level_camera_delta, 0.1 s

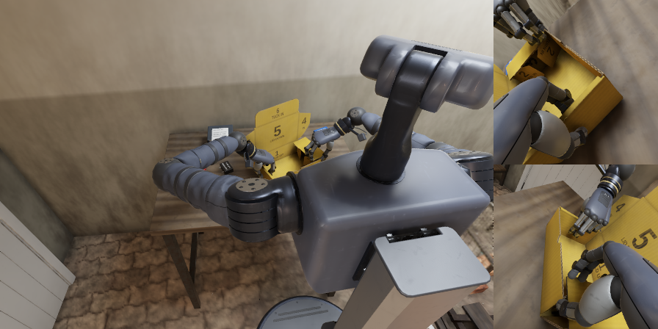R 255 793 870, -22 97 -5, -96 -23 -17, 33, tips 21 21 125, 23 67 124, 6 71 121, -10 40 60, -21 39 54. L 41 836 814, -1 100 2, -96 0 -27, 9, tips 16 -34 122, 22 -59 124, 6 -58 122, -10 -44 55, -22 -42 51. Base. Camera 873, -3 69 73, 100 4 0

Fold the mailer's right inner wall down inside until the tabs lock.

R499520502501499483485t496519496i500497500m500496503r500501499l500501499 L497515497497500499491t500494498i500500500m500500500r500500503l501500500 B500500500
